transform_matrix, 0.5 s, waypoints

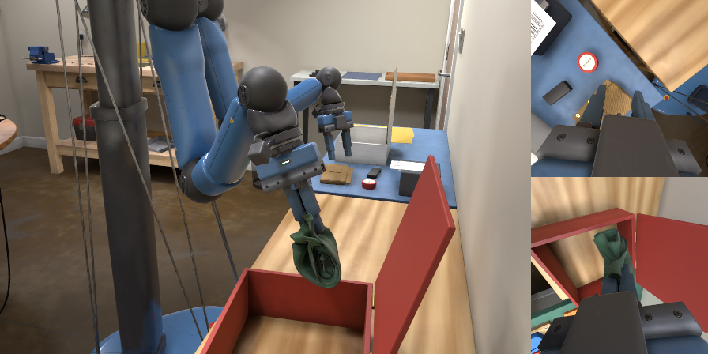R 364 -582 211, 36 -30 -88, 91 -10 40, 8. L 484 150 102, 18 -21 -96, -93 -36 -9, 43. Base. Camera 321 -1274 544, -4 94 -34, 100 4 0
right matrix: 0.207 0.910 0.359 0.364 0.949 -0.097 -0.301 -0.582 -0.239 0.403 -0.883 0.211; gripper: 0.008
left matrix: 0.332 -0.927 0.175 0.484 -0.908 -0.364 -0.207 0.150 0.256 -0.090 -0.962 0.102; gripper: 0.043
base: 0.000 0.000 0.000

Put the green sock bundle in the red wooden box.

right matrix: 0.188 0.959 0.214 0.358 0.977 -0.161 -0.140 -0.663 -0.100 0.235 -0.967 0.160; gripper: 0.004
left matrix: 0.332 -0.927 0.175 0.484 -0.908 -0.364 -0.207 0.150 0.255 -0.090 -0.963 0.102
